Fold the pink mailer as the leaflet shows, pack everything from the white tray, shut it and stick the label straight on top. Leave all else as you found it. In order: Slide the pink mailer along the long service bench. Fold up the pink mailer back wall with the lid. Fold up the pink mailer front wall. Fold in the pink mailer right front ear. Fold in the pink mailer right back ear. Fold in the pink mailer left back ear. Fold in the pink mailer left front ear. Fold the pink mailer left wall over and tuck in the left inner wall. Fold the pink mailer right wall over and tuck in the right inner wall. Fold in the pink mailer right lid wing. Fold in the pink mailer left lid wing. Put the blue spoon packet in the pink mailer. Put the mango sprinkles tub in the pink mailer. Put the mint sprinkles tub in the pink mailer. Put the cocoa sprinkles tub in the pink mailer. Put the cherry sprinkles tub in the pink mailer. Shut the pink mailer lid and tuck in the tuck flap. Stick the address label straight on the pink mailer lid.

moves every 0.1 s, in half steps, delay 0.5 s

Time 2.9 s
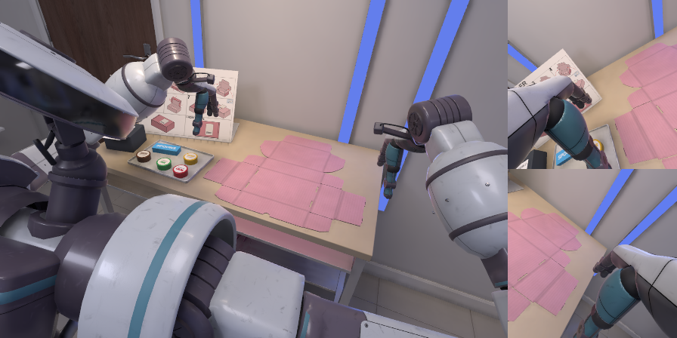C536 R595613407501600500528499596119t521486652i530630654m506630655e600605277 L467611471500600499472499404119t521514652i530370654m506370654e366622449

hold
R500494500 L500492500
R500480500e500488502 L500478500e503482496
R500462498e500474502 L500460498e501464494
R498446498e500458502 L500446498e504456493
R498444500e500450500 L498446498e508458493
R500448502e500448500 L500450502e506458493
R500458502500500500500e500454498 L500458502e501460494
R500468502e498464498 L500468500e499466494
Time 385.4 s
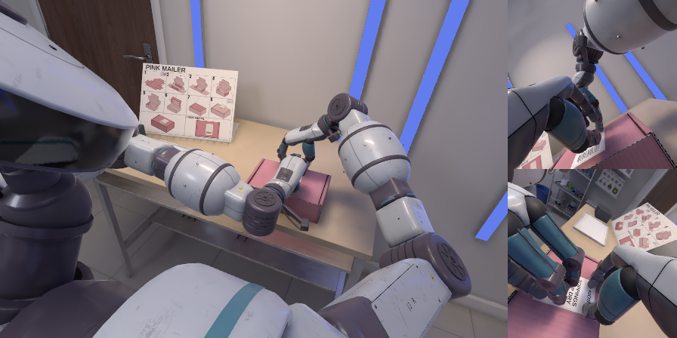C536 R542636447498600501412498548031t522533653i530584655m506584654e585615333 L539632425531566568473575440016t521461653i529424654m506424654e411603421

R504512503502506502500 L493510505t500501501
R504512501502508500500 L492508507
R504512501502508500500t496498501 L492506507t499504501e491492502
R504512501500506502500 Lt498505501
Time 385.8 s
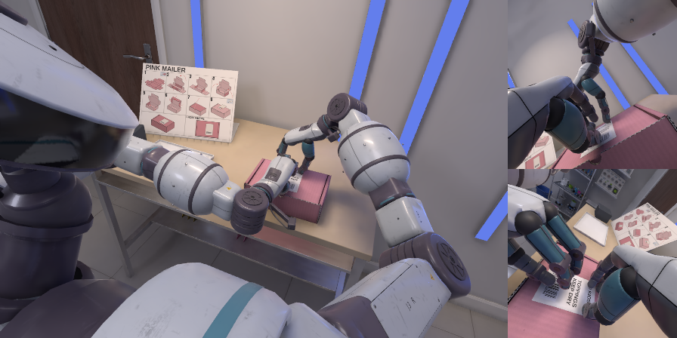C536 R541636447498600501412498548031t522532653i530584655m506584654e585615333 L534636427531567568473575439016t521461653i529424654m506424654e405604421

Lt498506501
R502512502 Lt497506502
Lt497507502
L502502502t497510502i500498500m500498500
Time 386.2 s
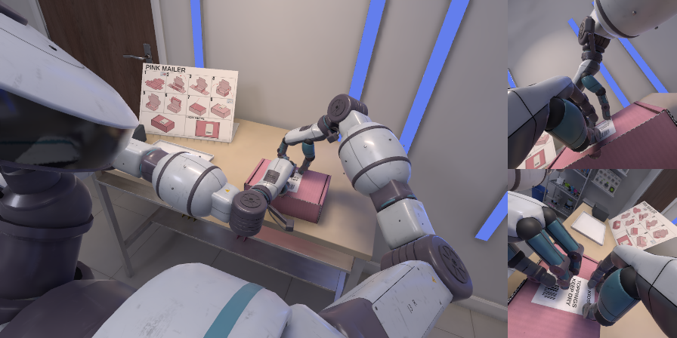C536 R542636447498600502414497552031t521532653i530584655m506584654e585615332 L533637427531566568473575439012t523457652i529424654m506424654e403605421

Rt498497500 L500484500t497515501i500495500m500494500
R504510503 L495462495t497520501i500491500m500491500
R504494503 L469446483t499519500i500490500m500490501e476470509
R498478498502498500500 L439438471500502500500t501508499i500489500m500489500e449462510
R481474463502484500500t500499500 L414444482498508502500t502504499i500489500m500489500e407458505
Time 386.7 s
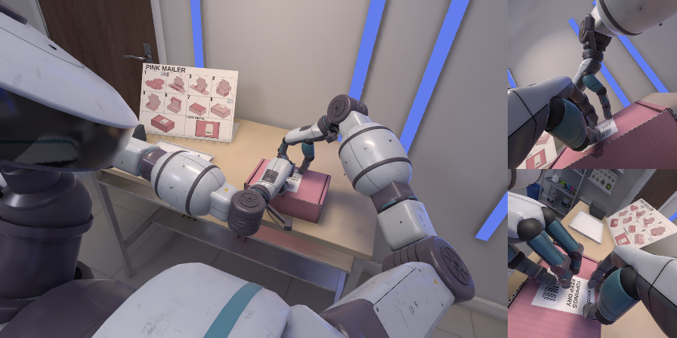C536 R542636447498600501416497554031t520533654i530584655m506584654e586615331 L532637428531566568473575439012t522457653i529424654m506424654e403604421

R463486431502470500500t502502500 L402450502498514502500t502504500i500489500m500489500e368452497
R469506442500476500500 L396460517495518503500t501508500i500489500m500489500e344452484
R488520477t502502500 L396464527495518503500t500510500i500489500m500489500e335450470
R498528498 L397470534495520503500t500511500i500489500m500489500e330450452
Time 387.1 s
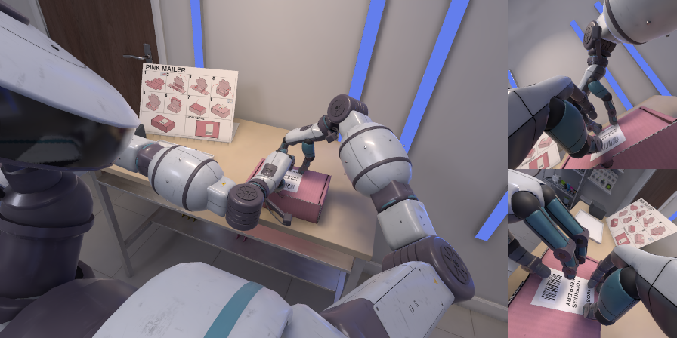C536 R542636447498600501416497554032t520531653i530584655m506584654e586615331 L529630426531567568473575439040t519476654i529415654m506415654e401601422

R500524502 L398470538495520503500t500510500i500491500m500491500e327450437
R500500500 L399472542493520505500e332452424
R499478496 L400474549493520505500e345456412
R489476467 L403476555493522505500e361462404
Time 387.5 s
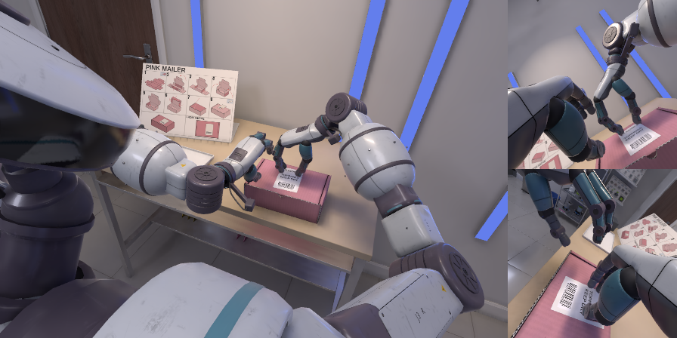C536 R537633437498600503409497541032t520531654i530584655m506584654e588616327 L510619425536568564466573441061t521483653i529401655m506401654e375591421

R478488438 L404478558493522505500e377466403
R484506448 L405478556493522505500e399468407
R495520476e508512479 L409478555493520505500
R500522500e502502490 L438482540495512503500
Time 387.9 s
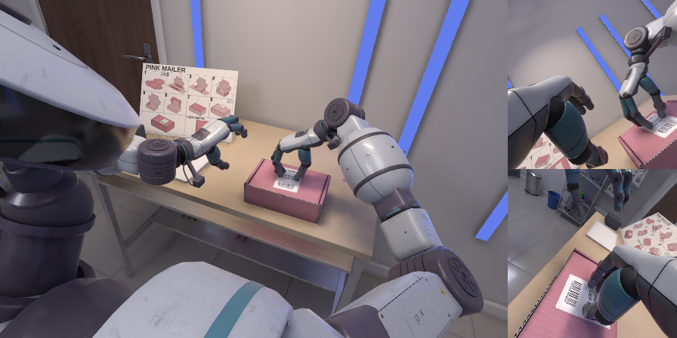C536 R537636437498600502409497541031t521532653i530584655m506584654e588618327 L489612432543571556456570444085t521495653i529389655m506389654e340581409

R501526504
R502522500 L497502504498502500500
hold
R500510500
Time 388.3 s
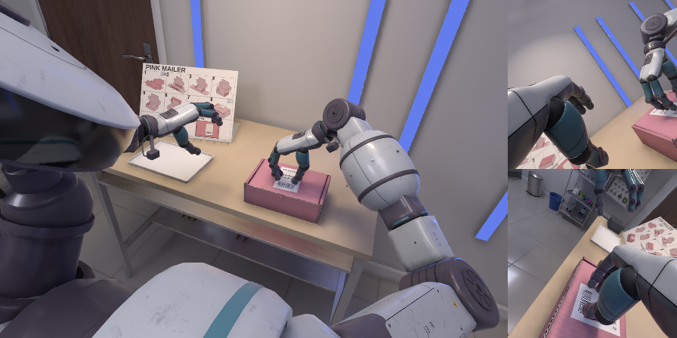C536 R533634428498600502409497541031t521532653i530584655m506584654e592619321 L469608443547575546445566449086t521496653i529389655m506389654e314573389

Rt500498500
L502502502
Rt500498500
hold
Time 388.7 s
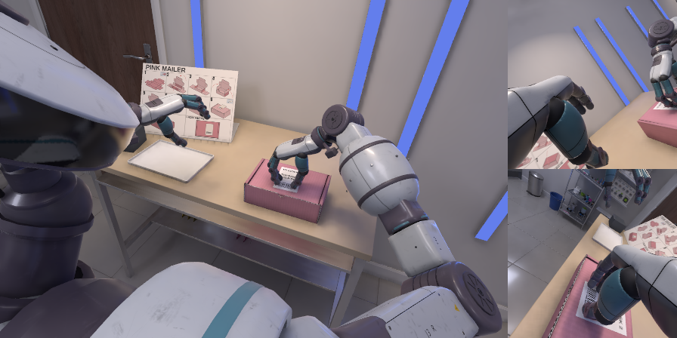C536 R533637428498600502409497541030t522533653i530584655m506584655e592619320 L461605448549576542442565451086t521496653i529389655m506389654e308571382

Rt500497501 L500500500
hold
hold
hold
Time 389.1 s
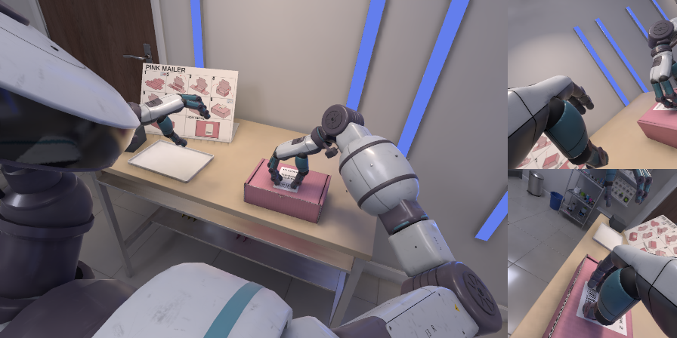C536 R533637428498600501409498541030t521533653i530584655m506584655e592619320 L461605448550576541442565451086t521496653i529389655m506389654e308571382

R502480500t500496501i500501500m500501500
R507450497t500491501i500505500m500505500
R530426484502502502500t500491500i500508500m500508500
R556422467503504505500t500491499i500510500m500510500
R581436454507512508500t500491499i500511500m500511500
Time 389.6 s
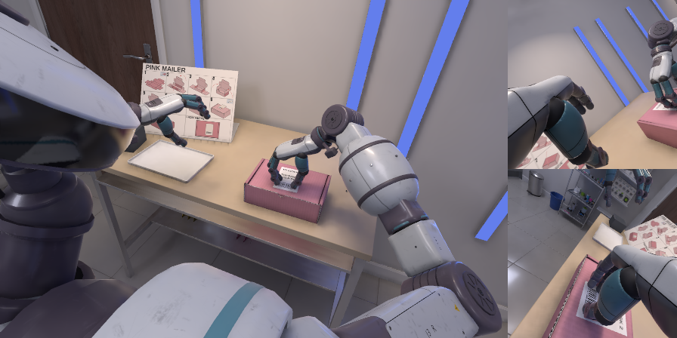C536 R533637428498600501409498541031t521533653i530584655m506584655e592619320 L461605448550576541442565451086t521496653i529389655m505389654e308571382

R597458447508520512500t500490500i500511500m500511500e548490408 L502498498
R604474444509524514500t500489500i500511500m500511500e547494391
R604480442509524514500t500489500i500511500m500511500e542498386
R602482442509524514500t500491500i500509500m500509500e534498385
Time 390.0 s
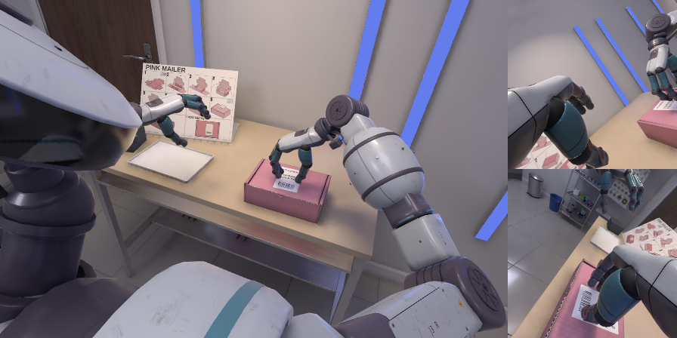C536 R536628427497600502409497541043t521525654i530588655m506589655e593616320 L461606448550576541442565451086t521496653i529389655m505389654e308571382

R602482444511526515500e528494385
R604480444511526515500e524488384
R604484442511526515500
R604482442511526515500
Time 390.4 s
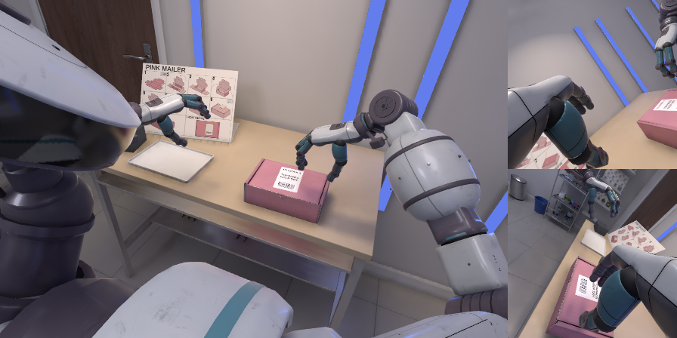C536 R555617416490599509415487552069t521514653i530603655m506603655e603613302 L461605448550576541442565451086t521496653i529389655m506389654e308571382

R595484446509524514500
R558490467504514509500
R519498490502504502500
R500502502
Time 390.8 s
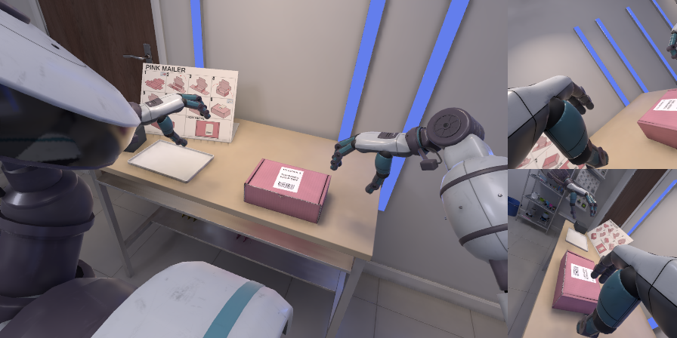C536 R576613404482596519429474565086t521505653i530611655m506611655e609612277 L461605448550576541442565451086t521496653i529389655m506389654e308571382

hold
hold
hold
hold
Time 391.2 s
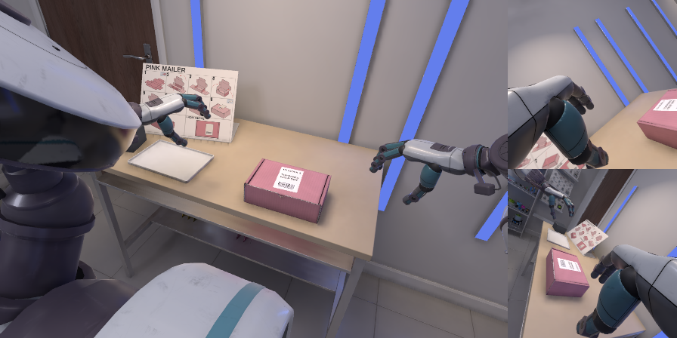C536 R595609394477593529443463573087t521504653i530611655m506611655e611608258 L461605447550576541442565451086t521496653i529389655m506389654e308571382

R498500500
hold
hold
hold
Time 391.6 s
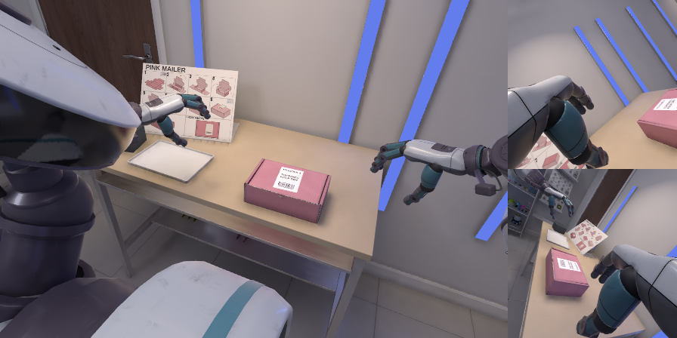C536 R595609394477593529443463573087t521504653i530611655m506611655e611608258 L461605448550576541442565451086t521496653i529389655m506389654e308571382

hold
hold
hold
hold
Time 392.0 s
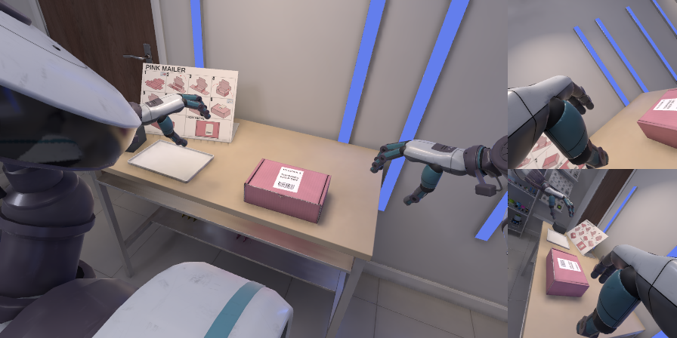C536 R594609394477593529443463573087t521504653i530611655m506611655e611608258 L461605448550576541442565451086t521496653i529389655m506389654e308571382

hold
hold
hold
hold
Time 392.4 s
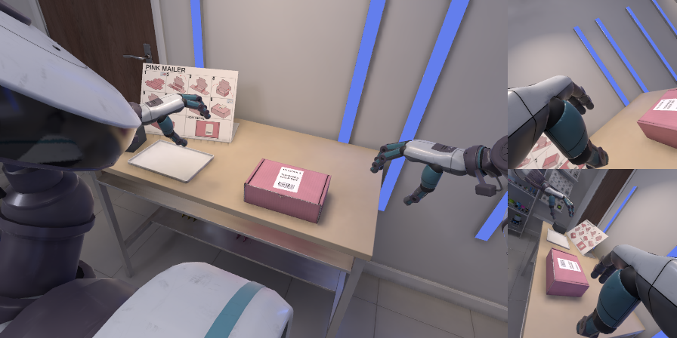C536 R594609394477593529443463573087t521504653i530611655m506611655e611608258 L461605448550576541442565451086t521496653i529389655m506389654e308571382

hold
hold
hold
hold
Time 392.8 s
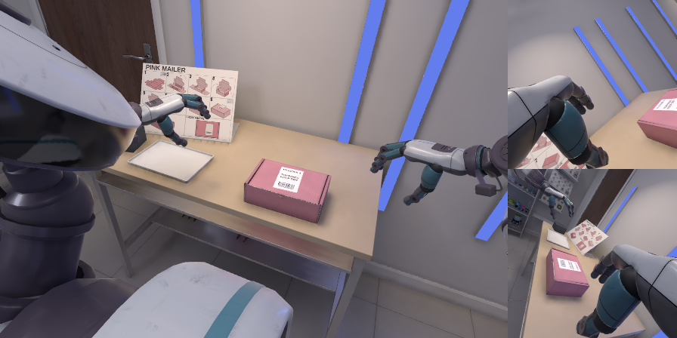C536 R594609394477593529443463573087t521504653i530611655m506611655e611608258 L461605448550576541442565451086t521496653i529389655m506389654e308571382

done
